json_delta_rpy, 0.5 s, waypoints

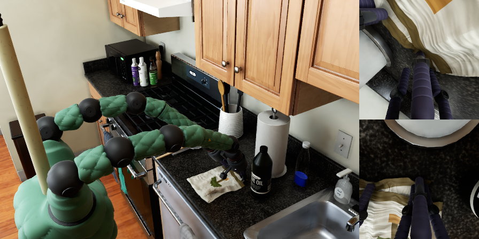R 800 -143 16, 38 4 -92, 56 -80 20, 6. L 803 -41 20, 59 -18 -79, -75 23 -62, 40. Camera -7 -1103 1027, 39 78 -49, 88 -48 -5

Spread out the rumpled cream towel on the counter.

{"right": {"position": {"x": -1.7, "y": 0.8, "z": -4.0}, "rotation": {"roll": 0.4, "pitch": 0.5, "yaw": 0.1}, "grip": 0.07}, "left": {"position": {"x": -4.5, "y": 0.0, "z": 12.0}, "rotation": {"roll": 0.0, "pitch": 0.5, "yaw": 0.1}}}
